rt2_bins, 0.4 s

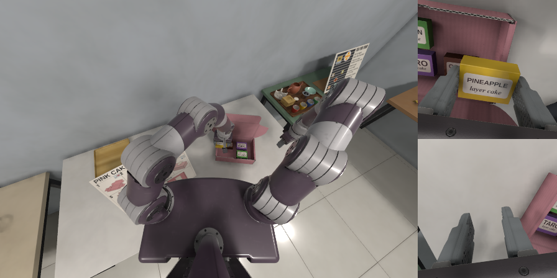R 381 -419 174, 5 1 -100, -42 91 -1, 38. L 407 -78 130, 13 0 -99, 15 99 2, 68. Base. Head 0 60. Camera 10 -3 869, 50 0 -87, 0 -100 0

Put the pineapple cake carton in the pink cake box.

0 128 128 128 128 128 128 152 115 96 117 129 126 135 80 128 128 128 128 128
